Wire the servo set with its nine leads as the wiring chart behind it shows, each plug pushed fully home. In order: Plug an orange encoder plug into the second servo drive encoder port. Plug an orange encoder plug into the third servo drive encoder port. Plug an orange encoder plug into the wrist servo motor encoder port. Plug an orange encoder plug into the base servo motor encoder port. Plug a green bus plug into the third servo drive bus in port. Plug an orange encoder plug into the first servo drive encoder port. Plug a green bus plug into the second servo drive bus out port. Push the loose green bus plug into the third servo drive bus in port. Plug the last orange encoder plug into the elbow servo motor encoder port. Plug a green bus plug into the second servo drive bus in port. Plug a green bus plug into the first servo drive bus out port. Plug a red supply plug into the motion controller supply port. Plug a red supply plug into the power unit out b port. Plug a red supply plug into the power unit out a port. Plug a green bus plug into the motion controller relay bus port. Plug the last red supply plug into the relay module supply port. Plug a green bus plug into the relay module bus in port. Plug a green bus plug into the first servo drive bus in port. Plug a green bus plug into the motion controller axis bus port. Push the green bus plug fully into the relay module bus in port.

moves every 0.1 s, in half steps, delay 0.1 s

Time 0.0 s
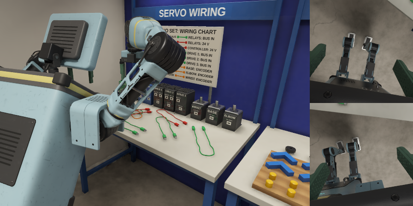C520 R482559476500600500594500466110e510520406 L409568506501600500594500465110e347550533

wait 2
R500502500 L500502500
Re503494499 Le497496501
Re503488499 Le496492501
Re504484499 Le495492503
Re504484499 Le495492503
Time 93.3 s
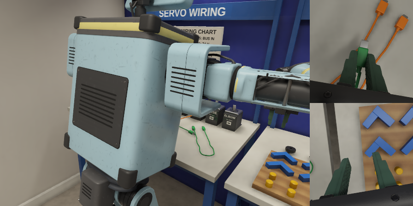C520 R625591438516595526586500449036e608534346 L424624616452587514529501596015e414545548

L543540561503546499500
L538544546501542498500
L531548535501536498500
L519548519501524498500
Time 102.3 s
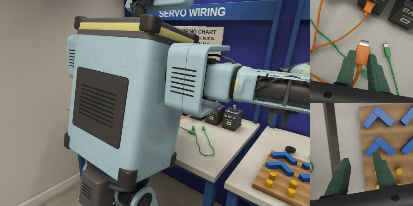C520 R625591438516595526586500449036e608534346 L556607528524587544588500453020e475542543

L603562494501524498500e562536453
L594562503501520498500e554536450
L573562515501514498500
L555554531501508498500
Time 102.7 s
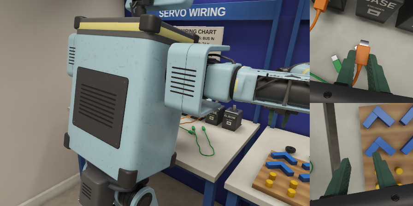C520 R625591438516595526586500449036e608534346 L577621526531587540580500439020e490550533

L536550537
L526540536
L513524523
L503508509
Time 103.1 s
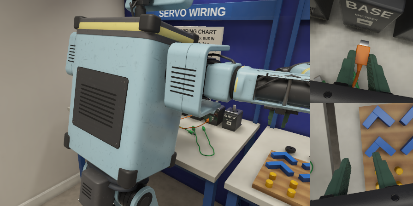C520 R625591438516595526586500449036e608534346 L585631533532587539578499438020e495557525

hold
L499500504
hold
hold
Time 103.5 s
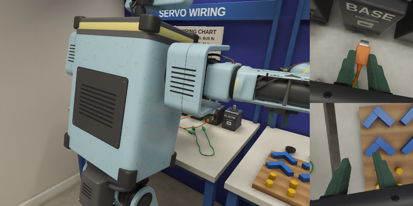C520 R625591438516595526586500449036e608534346 L585631534532586539578499438020e496558524

hold
hold
hold
hold
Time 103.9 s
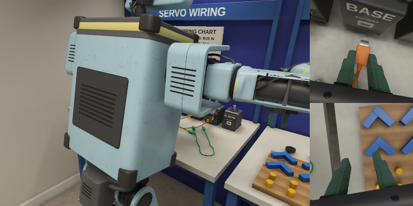C520 R625591438516595526586500449036e608534346 L585631534532586539578499438020e496558524

L504500512499502502500
L507500523497504501500
L509500524
L510500520
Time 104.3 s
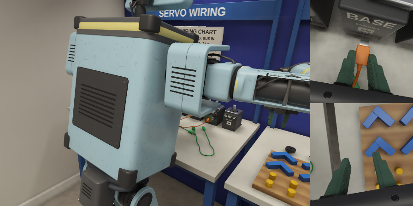C520 R625591438516595526586500449036e608534346 L586631537532587538577499436020e496558524

L513500513
L511500510
L509500511
L509500511
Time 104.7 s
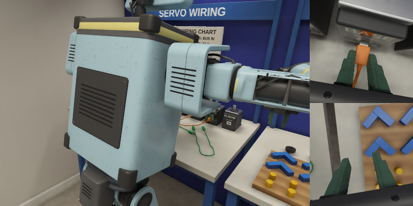C520 R625591438516595526586500449036e608534346 L589631540532587537577499436020e498559522

L512500514
L515500520
L515500520503500499500
hold
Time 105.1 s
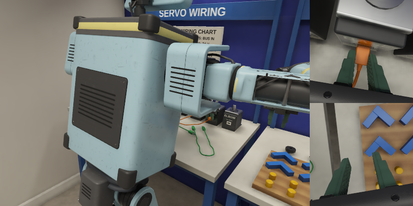C520 R625591437516595526586500449036e608534346 L590631541531588537577499437020e499559520

L504502508
L498502499
Le494492511
L498500499
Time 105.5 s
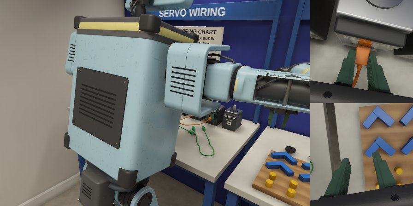C520 R625591438516595526586500449036e608534346 L590631541532587538577499437020e499559520

hold
hold
hold
hold
hold
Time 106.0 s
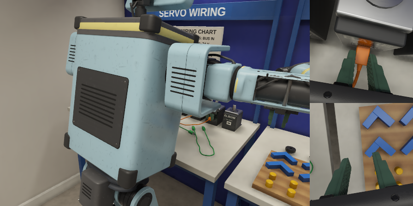C520 R625591438516595526586500449036e608534346 L590631541532587538577499436020e499558521

L498500499500500500514
L498500499500500500510
hold
hold
L501496498
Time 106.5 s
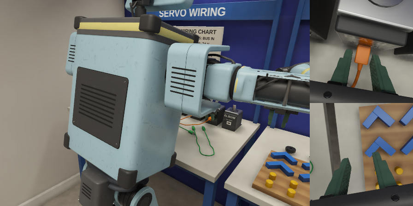C520 R625591438516595526586500449036e608534346 L590631541532587538577499436030e499558521

L494478492
L486454485
L470434469
L452428461499500502504
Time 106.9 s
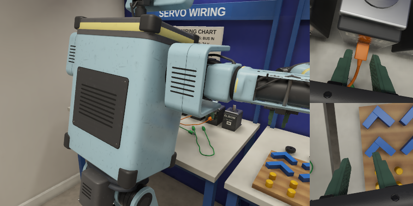C520 R625591438516595526586500449036e608534346 L588626539532587538577499436030e497555525

L427442485e440456560
L408466518498502499500e419466568
L398490547e405480566
L398506561499502502500e400490555
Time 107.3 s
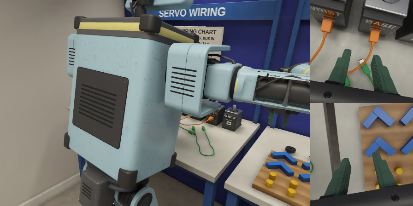C520 R625591438516595526586500449036e608534346 L573614536533587538576499436034e484546538

L400510566499504502500e398494547
L400510566e395492537
L400510566499502502500e396492529
L403508565500504500500e396492521
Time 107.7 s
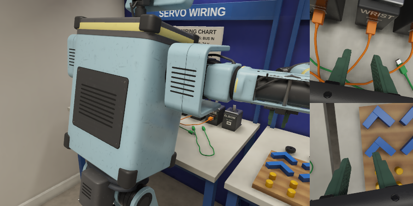C520 R625591438516595526586500449036e608534346 L551615551533587537575499434034e461545549

L400512566e396494514
L400510566500502500500e398492509
L403510565499504502500e403490502
L403508565e407490495
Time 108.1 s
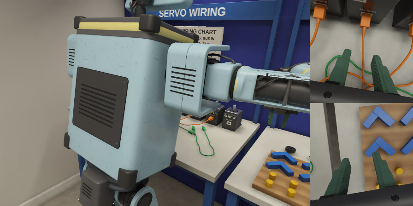C520 R625591438516595526586500449036e608534346 L530617565534587537574499432034e438543552

L402506567500502500500e410490487
L403510565500504500500e415492483
L403510565e422492481
L405512566500502500500e433494480
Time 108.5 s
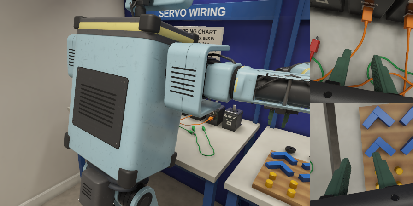C520 R625591438516595526586500449036e608534346 L508619580535587535571500430034e418541549

L420526558500502500500e454500485
L439542550500502500500
L469556530
L496550513
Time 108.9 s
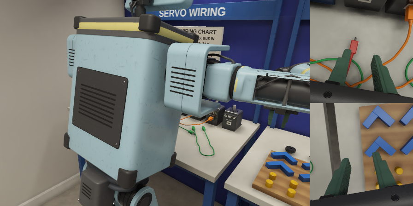C520 R625591438516595526586500449036e608534346 L490625593536587535570500429034e408541546

L505530504
L502508501
hold
hold
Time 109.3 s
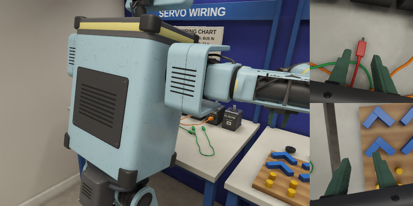C520 R625591438516595526586500449036e608534346 L490632595536587535570500429034e410544547

hold
hold
L511520512500502500500
L518538521503504499500
L517542518
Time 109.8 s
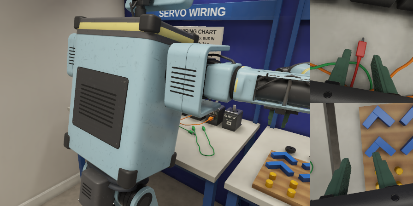C520 R625591438516595526586500449036e608534346 L491633595536587535570500428034e412545547

L510534514
L504522506
L500510500
L500502500
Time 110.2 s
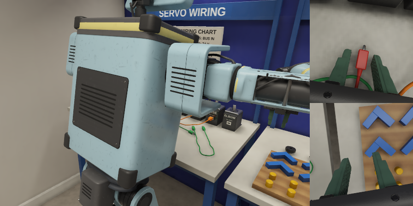C520 R625591438516595526586500449036e608534346 L493641598537586535569500428034e418549548

hold
hold
L500500500500502500466
hold
hold
